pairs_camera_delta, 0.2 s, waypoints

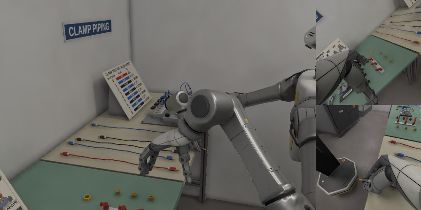R 189 191 1336, 51 77 39, -26 57 -78, 6, tips 16 35 134, 17 66 135, 7 47 80, -11 43 71. L 28 180 776, 1 95 32, 89 13 -43, 104, tips 9 10 133, 25 -112 135, 7 -113 135, -11 -113 131. Base. Camera 1469, -1 -95 -32

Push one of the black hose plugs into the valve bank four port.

R: position x=+0 y=+0 z=+0 grip=-5 thumb thumb_x=+0 thumb_y=+3 thumb_z=+0 index index_x=+0 index_y=-4 index_z=+0 middle middle_x=+0 middle_y=+0 middle_z=+0 ring ring_x=+0 ring_y=+0 ring_z=+0 | base forward=+0 left=+0 turn_left=+0.0
